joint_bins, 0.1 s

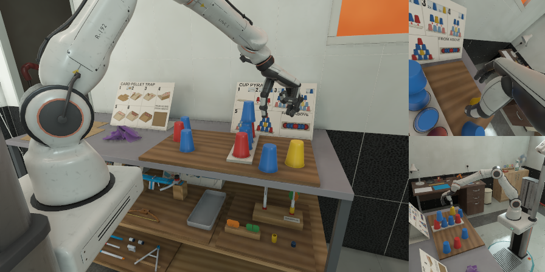R joints 43 30 86 -38 39 35, 561 -525 997, 0 1 -100, 36 -93 -1, 89, tips 22 11 177, 33 121 178, 9 122 178, -14 57 94, -30 55 85. Torso joints 526. Base. Camera -339 -365 1214, 93 14 -34, 14 -99 -3

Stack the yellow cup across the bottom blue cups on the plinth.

136 129 131 136 119 118 167 128 128 128 128 128 128 128 128 128 128 128 128 128 128 128 128 128 128 128
